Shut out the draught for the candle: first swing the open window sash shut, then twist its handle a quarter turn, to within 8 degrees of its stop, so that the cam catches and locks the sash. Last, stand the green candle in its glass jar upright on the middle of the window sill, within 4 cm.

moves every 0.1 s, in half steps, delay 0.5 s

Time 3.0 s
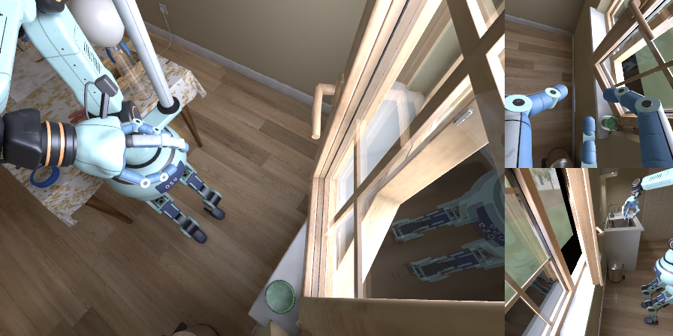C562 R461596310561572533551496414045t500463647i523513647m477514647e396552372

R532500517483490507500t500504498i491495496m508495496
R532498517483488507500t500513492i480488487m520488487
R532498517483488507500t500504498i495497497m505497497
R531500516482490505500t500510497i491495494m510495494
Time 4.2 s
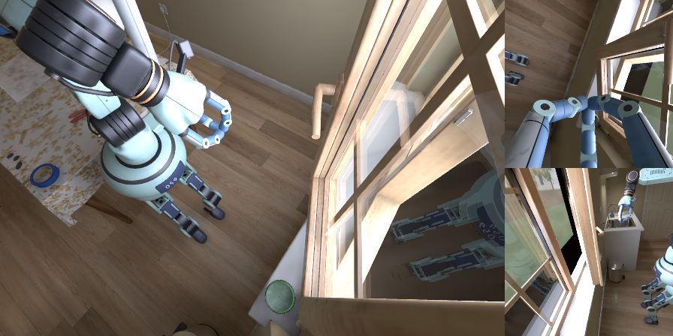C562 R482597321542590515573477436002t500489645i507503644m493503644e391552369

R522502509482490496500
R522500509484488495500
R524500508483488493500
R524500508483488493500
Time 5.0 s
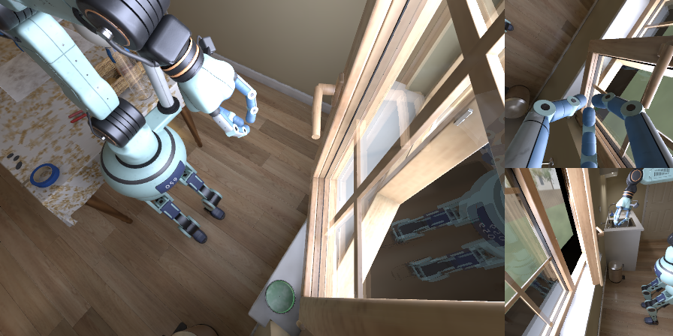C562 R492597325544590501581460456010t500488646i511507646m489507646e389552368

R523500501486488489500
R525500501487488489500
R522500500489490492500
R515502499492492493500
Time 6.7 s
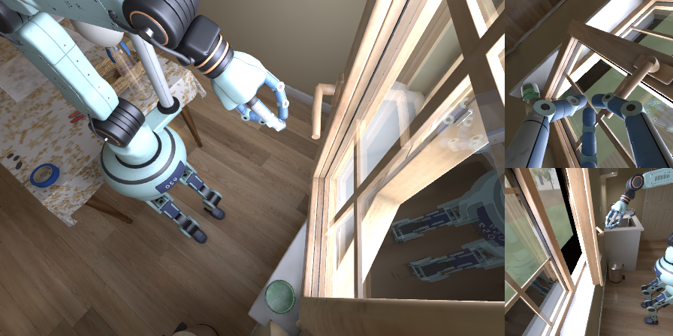C562 R510597325559580490579440486010t500488646i511507646m489507646e394552364

R544500498500512496500
R559502496499518494500i501503501
R571502494498522492500
R577502492498524492500i501504501m500503501
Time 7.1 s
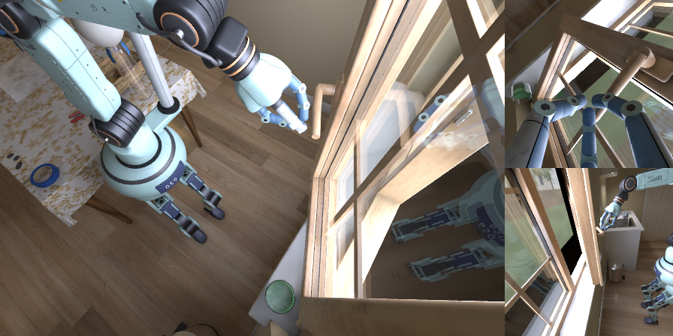C562 R519598324559580489579440486010t500488646i511507646m489507646e401553361

R578502489498524492500i501505502
R573500485496524493500m499503501
R566500484496522493500i502504502
R555500485496518493500m499500500
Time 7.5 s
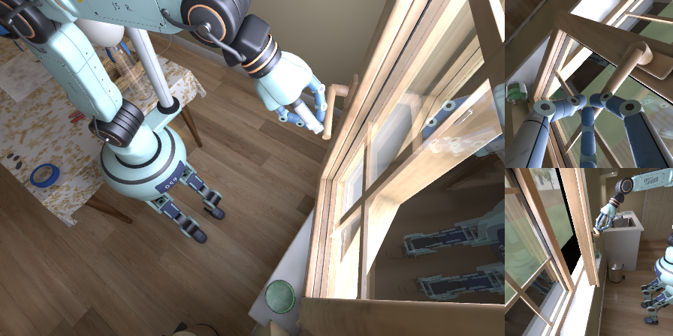C562 R529597323560578482575437478008t500487646i511504645m489505646e410555359

R545502486496514493500m500499500
R536500488497512495500i501500500
R528500490498510496500i500499500
R520500492499508498500
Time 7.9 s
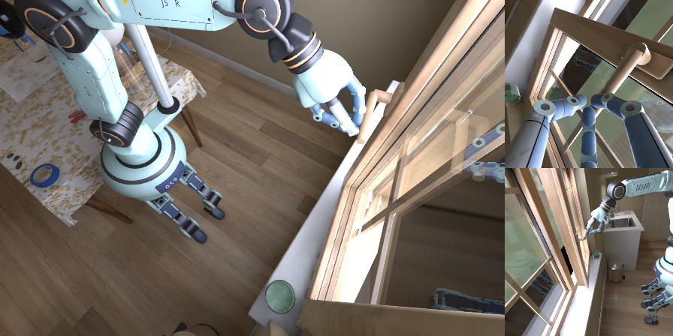C562 R545597320559575470567434467010t500487646i511507647m489507646e424560357

R516500492499506498500i500499500
R514502493499504498500
R514500493499502498500
R512502494i500501500
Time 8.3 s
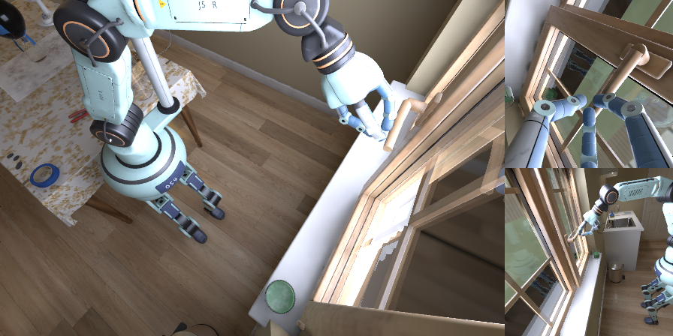C562 R554597318559572463561431462011t500487646i512508647m488507647e432563357

R512502492i501503501
R512504492i501505501m500504501
Ri502507502
Rm499507502
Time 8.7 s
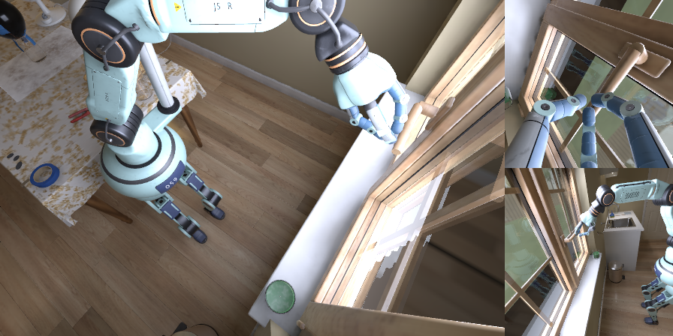C562 R558597316558571460558430459010t500487646i511505647m489506646e436566356

Ri503509503
R508502494i503510503m499508503
R508494494i503511504m499509503
R510482493m499510503
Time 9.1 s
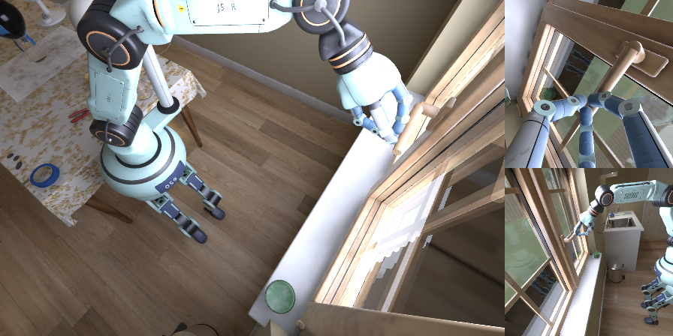C562 R559597316558571460558429459007t500487646i510501645m489501645e438567356

R512470489i504513504m498511503
R516470487i503508503m498508503
R518468486i500499500m500499500
R519474485i498495499m501496499
R521492484i498494498
R521510484503500496500m501497499
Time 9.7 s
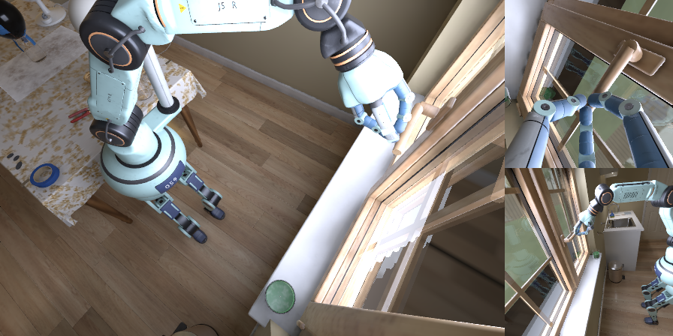C562 R559594315558571460558429459011t500487646i511508647m489508647e440568356

R511522487510500493500
R500530491518500486500
R496540493524500481500
R499554494528500481500t500495502
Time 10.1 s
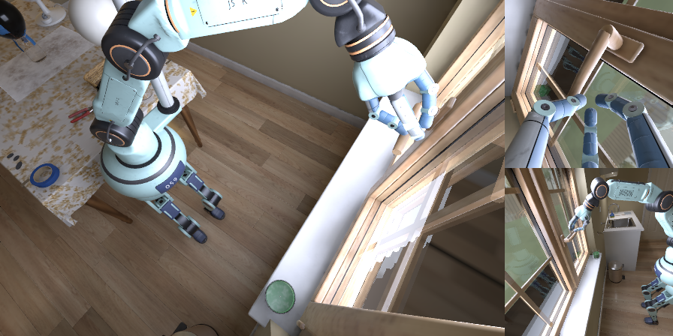C562 R563589312558571460558430459014t500487646i513510648m488509648e446573354

R503560494531500482500t500488506
R508560494533498481500t500481510
R512558498532498479500t500478511
R514556502530500480500t500475512
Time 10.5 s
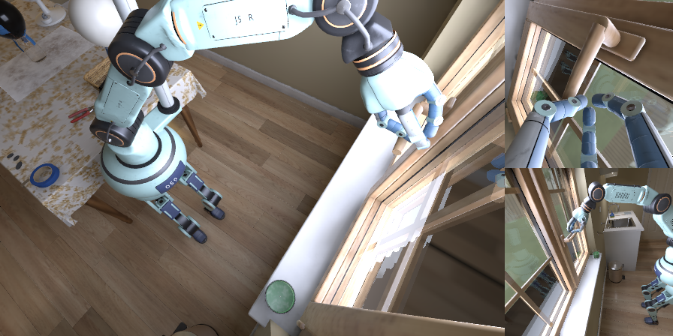C562 R566593310563570466552429452006t500494643i512507647m489507647e443571352

R517556507532500479500t500472512
R521554510532498479500t500470512
R522552516530498480500t500469511
R524550521530498480500t500470510
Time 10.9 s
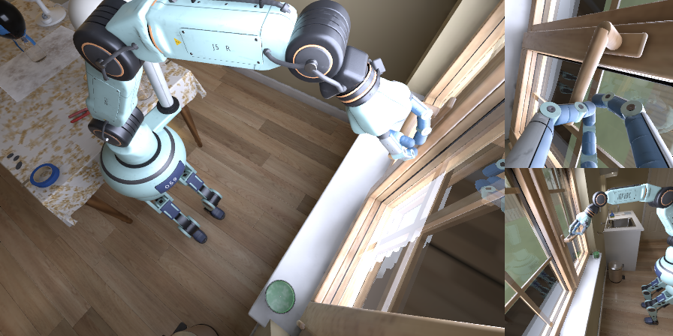C562 R565599310573565480543434438003t500501639i512507647m489507647e437568350

R525548526532498479500t500470509
R525542530532500479500t500470509
R526538534530500480500t500471508
R527534535530498480500
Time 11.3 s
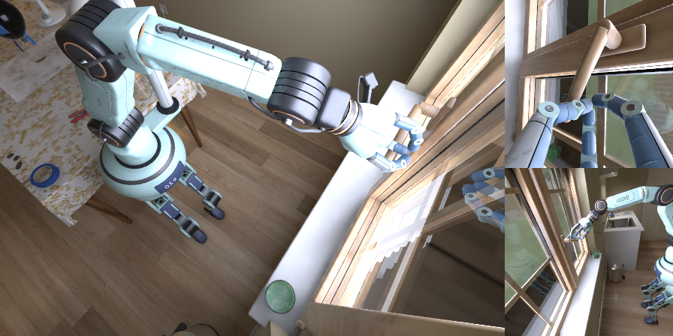C562 R566606310584554496531445422006t500494643i512506647m489506647e434566347

R528532537529498478500t500473507
R528528542531500477500t500473507
R528524542531500477500
R529520543529500478500
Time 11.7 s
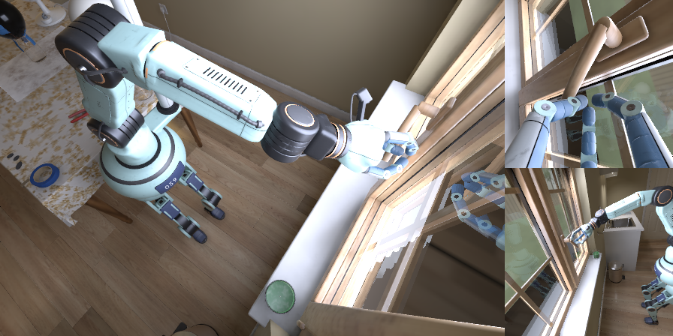C562 R568613313592539507524461411009t500488646i512506647m489506647e435568345

R529516543527500479500
R528512542526500480500
R527508538523500484500t500475506
R524506537519500485500
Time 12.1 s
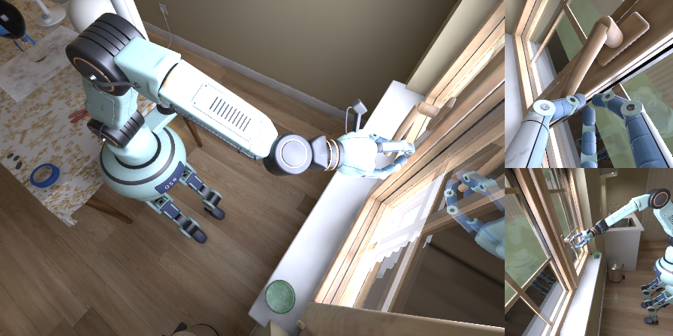C562 R571618317597521514519479404011t500486647i512506647m489506647e439571343

R522502534512500489500t500476505
R522500534508500494500t500475506
hold
hold
